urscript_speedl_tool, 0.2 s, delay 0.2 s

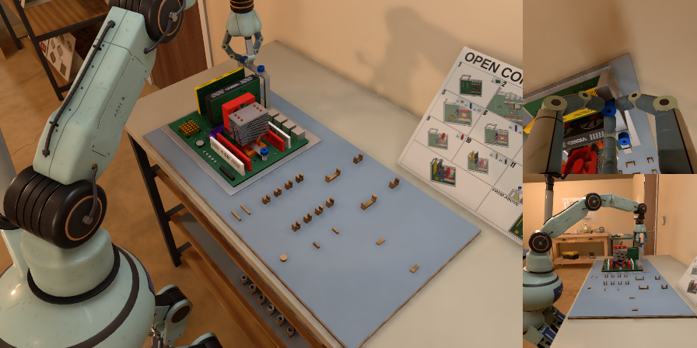R -65 602 1036, 0 100 1, 98 0 -22, 18, tips 0 -17 133, 15 8 133, -15 9 133. Base. Camera 726, -3 71 70, 100 4 0

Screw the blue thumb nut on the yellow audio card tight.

speedl(in_tool([0.000, 0.000, 0.000, 0.00, 0.00, 0.00]), a=5)
rq_move(255)
set_thumb([0.000, 0.047, -0.033])
set_index([-0.054, -0.031, -0.050])
set_middle([0.059, -0.038, -0.048])
set_base([0.000, 0.000, 0.00])
